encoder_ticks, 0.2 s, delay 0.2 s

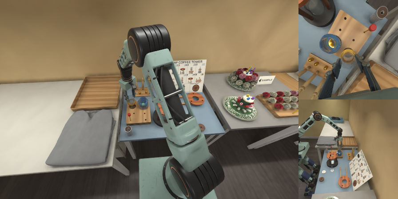R joints -23 45 1 87 -1 48 -23, 545 228 148, 0 0 -100, -74 68 0, 53. Torso joints 350. Base. Camera -3 129 762, 64 -5 -76, -8 -100 0
1786,2558,2061,3037,2037,2596,1786,53,350,0,0,2048

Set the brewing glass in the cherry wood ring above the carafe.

1817,2436,2065,3076,2038,2681,1758,50,350,0,0,2048
